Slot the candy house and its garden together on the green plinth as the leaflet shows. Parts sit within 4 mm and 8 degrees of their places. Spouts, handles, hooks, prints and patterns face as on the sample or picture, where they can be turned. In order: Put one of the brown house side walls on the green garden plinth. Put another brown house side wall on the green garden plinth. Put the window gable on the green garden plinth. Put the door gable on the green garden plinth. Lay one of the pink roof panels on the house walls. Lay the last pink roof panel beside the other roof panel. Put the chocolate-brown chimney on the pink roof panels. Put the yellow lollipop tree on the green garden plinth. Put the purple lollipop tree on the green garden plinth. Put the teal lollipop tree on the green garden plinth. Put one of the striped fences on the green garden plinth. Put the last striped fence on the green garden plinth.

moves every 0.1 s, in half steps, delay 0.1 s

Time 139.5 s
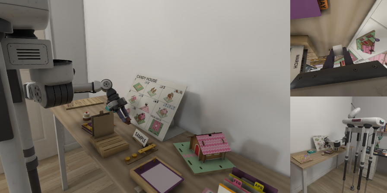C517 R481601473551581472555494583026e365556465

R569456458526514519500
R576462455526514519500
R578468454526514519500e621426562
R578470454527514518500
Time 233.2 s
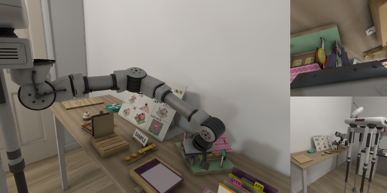C517 R553610408490585552402500481015e492534430

R495424487
R488414483e492434494
R481414484e489430495
R479422483e487444498
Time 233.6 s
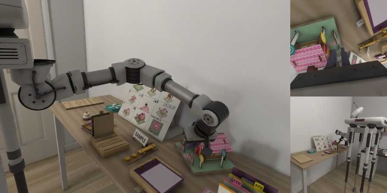C517 R551592404490585552402501481015e490521429

R478440485
R479456488
R488476492
hold
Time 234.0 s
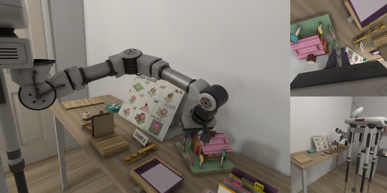C517 R547582401490585552402501481015e488515430

R500500500
hold
hold
hold
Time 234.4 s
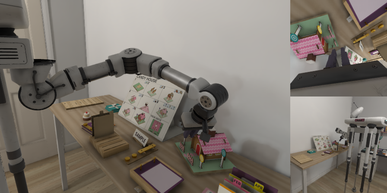C517 R547582401490585552402500481015e488515430

hold
hold
hold
hold
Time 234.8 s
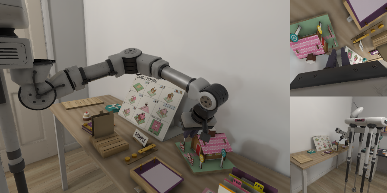C517 R547582401490585552402500481015e488515430

done
